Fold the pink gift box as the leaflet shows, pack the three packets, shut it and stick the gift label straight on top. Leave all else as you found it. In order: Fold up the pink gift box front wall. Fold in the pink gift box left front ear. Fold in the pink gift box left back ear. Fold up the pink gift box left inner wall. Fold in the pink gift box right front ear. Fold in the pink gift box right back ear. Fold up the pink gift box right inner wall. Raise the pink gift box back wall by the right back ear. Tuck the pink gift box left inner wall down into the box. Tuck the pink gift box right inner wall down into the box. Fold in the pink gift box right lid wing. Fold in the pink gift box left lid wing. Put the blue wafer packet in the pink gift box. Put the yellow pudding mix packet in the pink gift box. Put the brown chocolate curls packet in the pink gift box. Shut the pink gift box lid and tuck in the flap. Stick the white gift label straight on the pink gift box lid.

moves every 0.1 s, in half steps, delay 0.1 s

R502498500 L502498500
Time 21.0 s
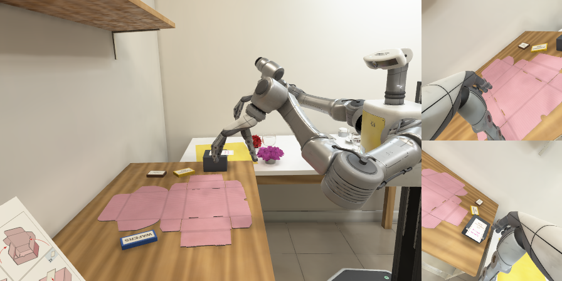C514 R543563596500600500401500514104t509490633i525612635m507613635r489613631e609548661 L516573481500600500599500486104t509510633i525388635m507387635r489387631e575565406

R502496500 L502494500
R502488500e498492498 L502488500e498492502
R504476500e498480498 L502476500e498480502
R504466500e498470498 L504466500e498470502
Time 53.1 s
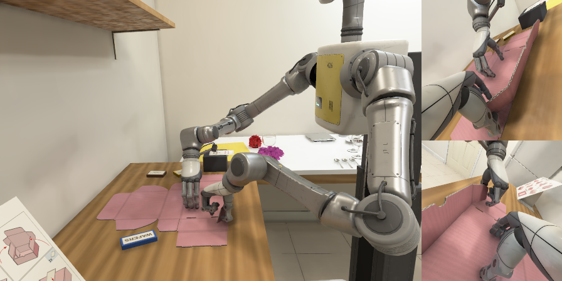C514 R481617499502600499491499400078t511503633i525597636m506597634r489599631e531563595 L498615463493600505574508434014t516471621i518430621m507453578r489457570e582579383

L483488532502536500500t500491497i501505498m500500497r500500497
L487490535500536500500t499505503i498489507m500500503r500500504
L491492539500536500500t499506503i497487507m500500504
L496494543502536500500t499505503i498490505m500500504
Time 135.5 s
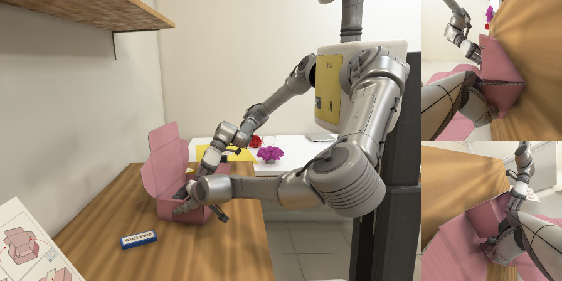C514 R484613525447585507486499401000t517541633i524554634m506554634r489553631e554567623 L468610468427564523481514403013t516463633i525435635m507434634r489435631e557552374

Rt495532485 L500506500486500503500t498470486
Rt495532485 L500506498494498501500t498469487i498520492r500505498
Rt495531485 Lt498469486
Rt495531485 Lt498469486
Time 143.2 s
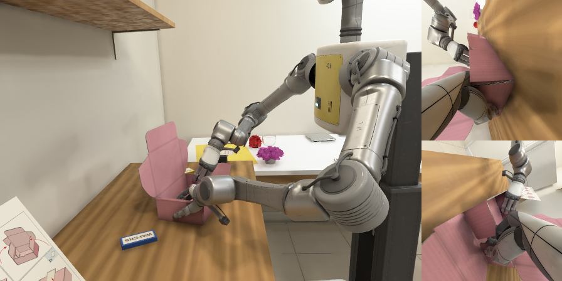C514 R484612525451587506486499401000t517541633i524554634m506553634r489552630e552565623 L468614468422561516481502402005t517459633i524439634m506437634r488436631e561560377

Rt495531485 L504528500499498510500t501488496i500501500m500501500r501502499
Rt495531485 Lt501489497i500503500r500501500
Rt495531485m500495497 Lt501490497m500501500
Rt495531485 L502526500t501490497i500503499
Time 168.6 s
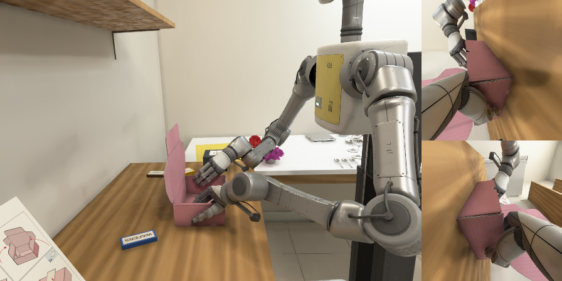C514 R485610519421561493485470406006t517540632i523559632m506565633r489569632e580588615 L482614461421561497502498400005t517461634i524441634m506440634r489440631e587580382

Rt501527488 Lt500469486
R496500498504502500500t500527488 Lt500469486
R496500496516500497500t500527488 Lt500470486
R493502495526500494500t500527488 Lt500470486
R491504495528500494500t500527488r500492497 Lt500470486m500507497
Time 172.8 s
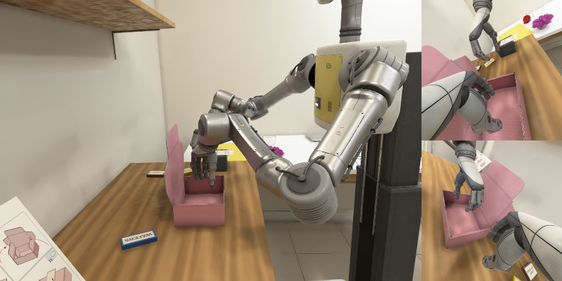C514 R492585538501599490421495440040t514523634i525579635m507579635r488579632e556557632 L493593489502600502542501409058t513486635i525411636m507412636r489412631e548567394

R506490522488522483500 Lt498511500i500489500m500489500r500489500
R505492514493514491500 Lt498510500i500491500m500490500r500490500
R503496506498508496500 Li500495500m500494500
Li500499500
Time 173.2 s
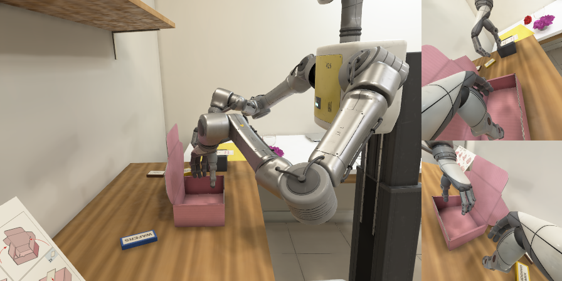C514 R493584542509598482413499451041t514522634i525580635m507580635r488580632e559556635 L493593489503600503542502409084t511499634i525398635m507399635r488399631e548567394

L502500500
hold
R502498500
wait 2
R504498500 L504498498
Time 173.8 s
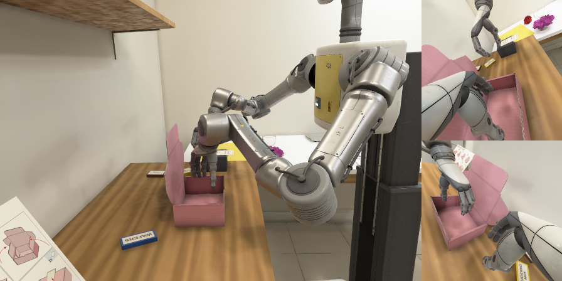C514 R493584542510598482412500452041t514522634i525580635m507580635r488580632e559556635 L493594489503600503542502409087t510500634i525398635m507398635r488397631e548567394

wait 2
R502498500
hold
L502504498
L502538498
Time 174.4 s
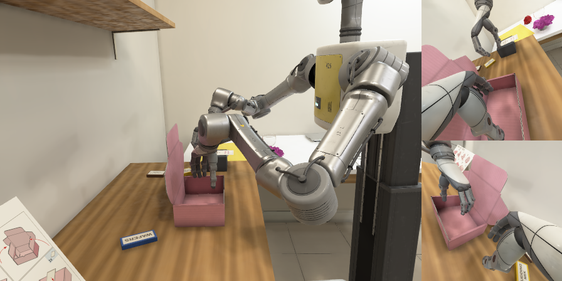C514 R493584542510598482412500452041t514522634i525580635m507580635r488580632e560556635 L493594489503600503542502409087t510500634i525398635m507398635r488397631e548567394

R494498499500502500500 L502574498
R456498502496510498500 L502592498500498500500
R416498504491520495500 L500588498
R397500497490526495500 L500574498500498502500
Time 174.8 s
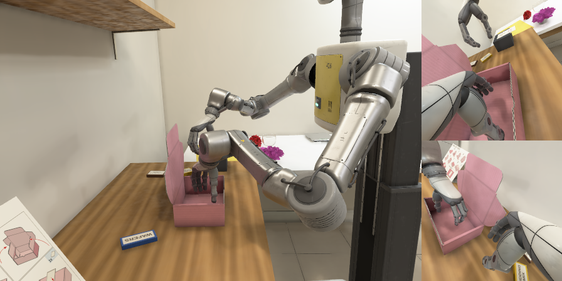C514 R487584542510597479410500456041t514522634i525580635m507580635r488580632e558557634 L493609489503600503543501410087t510500634i525398635m507398635r488397631e553572395

R404498484490524497500 L502556498
R455496466492516501500 L504530500
R508498451497504506500
R541502460499492516500 Lt500498500
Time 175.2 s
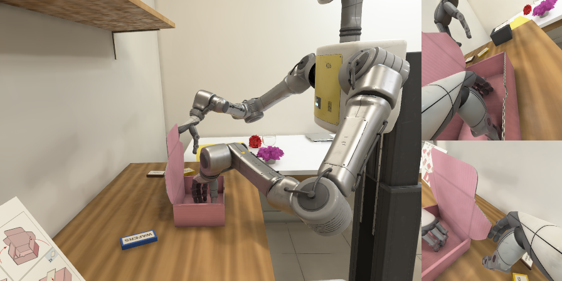C514 R473584538509596472405500469041t514522634i525580635m507580635r488580632e549559625 L492617489502600503543502410088t510502634i525398635m507399635r488397631e556576397

R554504473498484526500
R552504475497480530500 Lt500498500m500498501
R545504468497478532500 Lt500497500
R534506457497480532500i501498500
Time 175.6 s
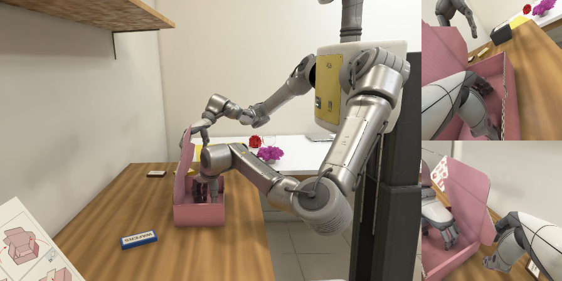C514 R482585532494596471411482459042t514522634i524581635m507580635r488580632e556566625 L492617489502600503543502410088t510502633i525398635m507399634r488397631e556576397

R524508450495482535500i502498500 Lt501496501m500497502
R513506447495486537500i502499500
R509508445495490537500 Lt501496501
R503510440495492537500i502501500 Lt501495501
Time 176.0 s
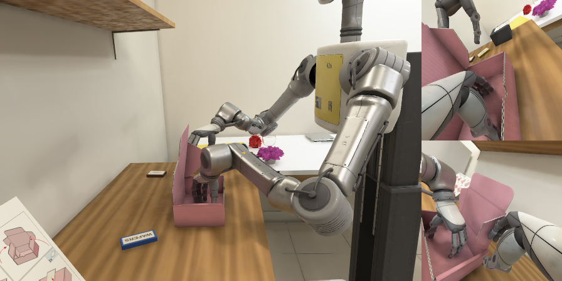C514 R485586524476592468421462451040t514522634i524578635m507580635r488580632e565576621 L492617489501600503543502410088t510502633i525398635m507399635r488397631e556576397

R496512436495492535500i501502500 Lm500497501
R488512433496494526500 Lm500497501
R478510438496496520500i499501500 Lt501495501
R466506455m500503501 Lm500497501
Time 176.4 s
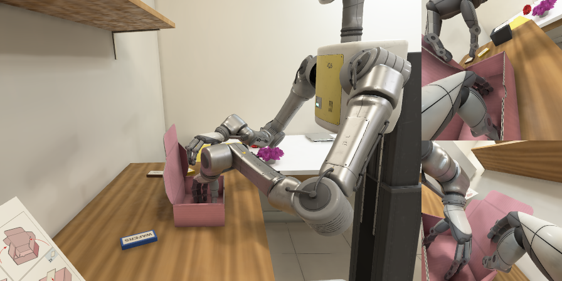C514 R483588509456582463436442449040t514522634i526579635m506578635r488580632e571588609 L492617489501600503543502410087t510501634i525398635m507398635r488397631e556576397

R459504474r501501500
R469502489m500501500 Lm499497501
R492500501m500499500r500503500 Lt501495500
R530496519502498500500r500504500e513490533
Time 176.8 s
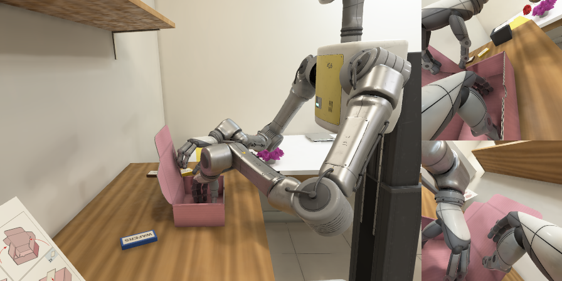C514 R476588504454580462438440449042t514522634i525579635m506580636r489578631e567590601 L492617488501600503543502410087t510501634i525398635m507398636r488397631e556576397

R559492533504494498500e521480558
R558488525509486491500e496460567
R545486506513478485500
R535486493516476482500r500499500 Lm500497500
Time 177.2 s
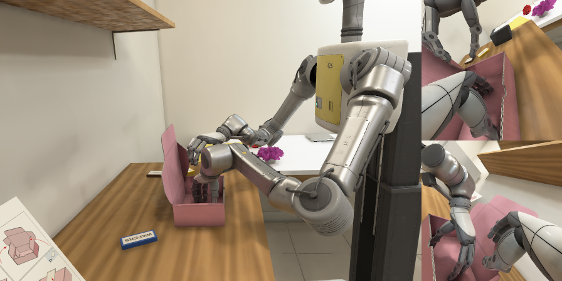C514 R487587508459583462440444443041t514522634i525579635m506579636r489581631e569586610 L492617488501600503543502410086t510500633i525398635m506398636r488397631e556576397

R531488491516476482500
R524490494513482487500 Lt501496501
R514494499507488493500
R508496499
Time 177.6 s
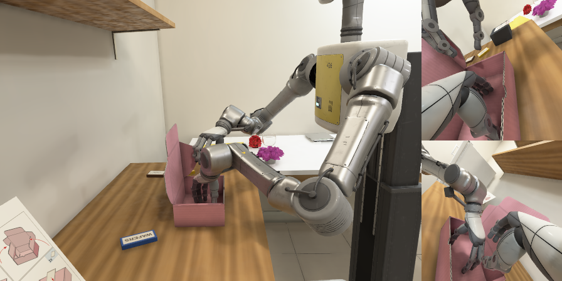C514 R493585507473590466444457429041t514522634i525579635m506579636r489580631e557573619 L492617489502600503543502410086t510499633i525398635m506398635r488397631e556576397

R504498500500498498500
hold
Lt500497501
Lm500497501
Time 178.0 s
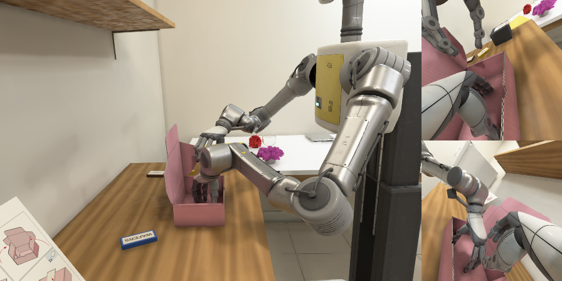C514 R494585507474590466445457428041t514522634i525579635m506579636r489580631e556571620 L492617489502600503543501410086t510499634i525398635m506398635r488397631e556576397

hold
hold
R498500498
Lt500498500m500496501
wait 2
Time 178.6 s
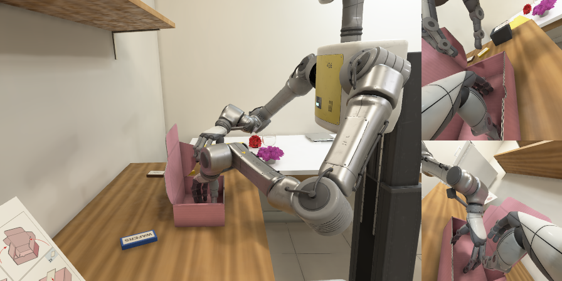C514 R493585507474590466445457428041t514522634i525579635m506579636r489580631e556571620 L492617489502600502543501410086t510499634i525398635m506398635r488397631e556576397

R499504490506498495500t499497500i500503500m500503500r500503500 L504474498t500499500i500499500m500495501r500499500
R498508482509496493500t500498500i500502500m500502500r500501500 L502432500
R498506476511496491500t499495500i500505500m500505500r500504500 L500400500t500502500m500499500e469468493
R502506478511496491500t500499500i500501500m500501500r500501500 L504394496t500499500i500502500m500500499r500502500
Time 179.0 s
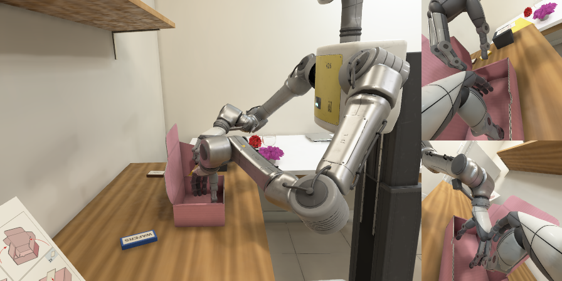C514 R492586505477593470445462426046t514520634i524582635m507581636r489582631e552570618 L492609488502600503543501410087t511498634i525397635m506393636r488396631e555574396

R508514477511496491500t499496500i502504501m500504500r500504500 L498392482502494498500t500499500i500503500m500503499r500503500
R508530473515494489500t500499500i502504502m500502500r500501500 L493390466504488498500t500497500i500503500m500505500r500504500
R507542467517492484500t499495500i503507502m500508501r500505500 L487410447506482497500t501497500i499501500m502504500r500504500
R507544467519492484500t500499500i505500502m501506501r500501500 L484434431508478497500t501496500i498498499m503504500r500505500
